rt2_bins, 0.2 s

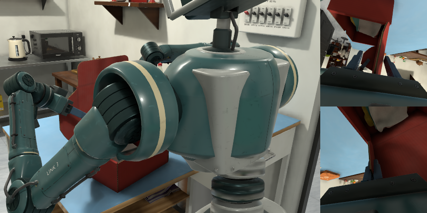R 497 -110 230, 51 -4 -86, 9 100 1, 3. L 468 133 229, 13 -80 -59, 99 15 1, 62. Base. Camera -368 501 570, 72 -61 -33, -64 -77 3

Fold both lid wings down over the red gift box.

0 128 129 128 129 127 125 244 128 127 128 127 127 125 112 128 128 128
